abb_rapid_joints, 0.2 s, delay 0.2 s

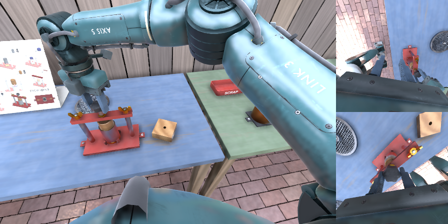R joints 110 -15 -109 56 -60 82 96, 465 137 1029, 0 0 -100, -50 -87 0, 43. L joints 120 69 -86 116 -64 113 -57, 340 306 1157, -1 -1 -100, 94 -34 -1, 40. Torso joints 397. Base. Camera 109 -15 1328, 70 -13 -71, -18 -98 0
T_ROB_R: MoveAbsJ [110.4,-15.5,-108.9,55.9,-60.0,82.2,95.7], vmax, fine, tool0;
T_ROB_R: g_MoveTo 42.5;
T_ROB_L: MoveAbsJ [120.2,69.1,-86.4,115.6,-64.1,113.5,-57.5], vmax, fine, tool0;
T_ROB_L: g_MoveTo 39.9;
Set_torso [397.1];
Set_base [0.0,0.0,0.0];

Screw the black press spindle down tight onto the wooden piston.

T_ROB_R: MoveAbsJ [109.2,-15.5,-107.1,55.2,-62.3,83.8,77.6], vmax, fine, tool0;
T_ROB_R: g_MoveTo 53.5;
